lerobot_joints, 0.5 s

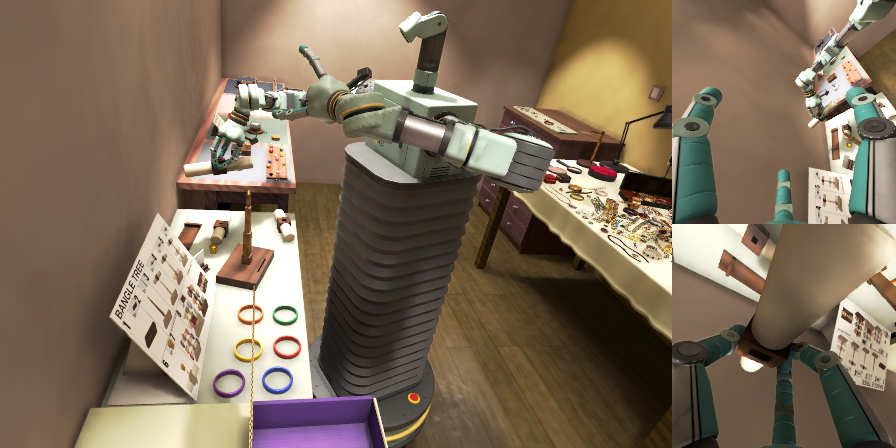R joints 52 62 -45 115 95 -100 2, 524 -338 315, 45 10 -89, 24 94 22, 27, tips 0 -53 146, 6 3 146, -4 3 146. L joints 120 61 -106 106 -9 55 154, 445 119 668, 1 -100 -7, -92 2 -40, 142, tips 0 82 147, 71 -41 147, -71 -41 147. Torso joints 479. Base. Camera 852 984 890, -45 -74 -49, -88 46 11
{"right_j1.pos": 52.3, "right_j2.pos": 62.1, "right_j3.pos": -45.2, "right_j4.pos": 115.5, "right_j5.pos": 95.1, "right_j6.pos": -99.8, "right_j7.pos": 1.8, "right_grip.pos": 19, "right_thumb_x.pos": 0.0, "right_thumb_y.pos": -53.4, "right_thumb_z.pos": 146.2, "right_index_x.pos": 5.8, "right_index_y.pos": 2.7, "right_index_z.pos": 145.9, "right_middle_x.pos": -4.3, "right_middle_y.pos": 2.8, "right_middle_z.pos": 146.3, "left_j1.pos": 120.3, "left_j2.pos": 61.4, "left_j3.pos": -106.4, "left_j4.pos": 106.0, "left_j5.pos": -9.3, "left_j6.pos": 54.7, "left_j7.pos": 154.1, "left_grip.pos": 100, "left_thumb_x.pos": 0.0, "left_thumb_y.pos": 82.0, "left_thumb_z.pos": 146.6, "left_index_x.pos": 71.1, "left_index_y.pos": -41.1, "left_index_z.pos": 146.5, "left_middle_x.pos": -71.1, "left_middle_y.pos": -41.0, "left_middle_z.pos": 146.5, "t1.pos": 479.3, "forward.pos": 0.0, "left.pos": 0.0, "turn_left.pos": 0.0}

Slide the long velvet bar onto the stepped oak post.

{"right_j1.pos": 55.2, "right_j2.pos": 58.8, "right_j3.pos": -42.4, "right_j4.pos": 122.1, "right_j5.pos": 102.9, "right_j6.pos": -100.4, "right_j7.pos": -25.0, "right_grip.pos": 24, "right_thumb_x.pos": 0.0, "right_thumb_y.pos": -28.8, "right_thumb_z.pos": 142.4, "right_index_x.pos": -20.1, "right_index_y.pos": -11.3, "right_index_z.pos": 125.0, "right_middle_x.pos": 21.8, "right_middle_y.pos": -12.4, "right_middle_z.pos": 124.3, "left_j1.pos": 120.3, "left_j2.pos": 61.4, "left_j3.pos": -106.4, "left_j4.pos": 106.0, "left_j5.pos": -9.3, "left_j6.pos": 54.7, "left_j7.pos": 154.0, "left_grip.pos": 100, "left_thumb_x.pos": 0.0, "left_thumb_y.pos": 82.0, "left_thumb_z.pos": 146.6, "left_index_x.pos": 71.1, "left_index_y.pos": -41.1, "left_index_z.pos": 146.5, "left_middle_x.pos": -71.1, "left_middle_y.pos": -41.0, "left_middle_z.pos": 146.5, "t1.pos": 479.7, "forward.pos": 0.0, "left.pos": 0.0, "turn_left.pos": 0.0}
